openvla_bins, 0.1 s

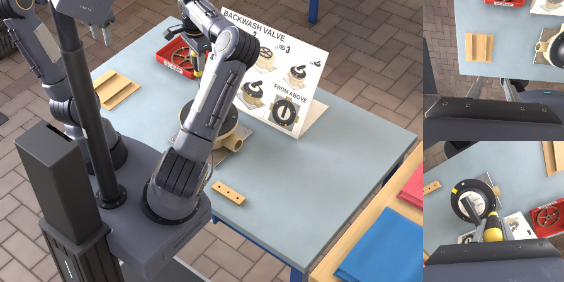R -42 -241 1994, 5 68 73, -51 -61 61, 29. L -345 -325 2020, 5 68 73, 76 45 -47, 46. Base. Camera 1540, -5 -68 -73

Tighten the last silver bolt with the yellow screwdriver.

128 128 128 130 157 160 0 128 128 128 128 128 128 106 128 128 128
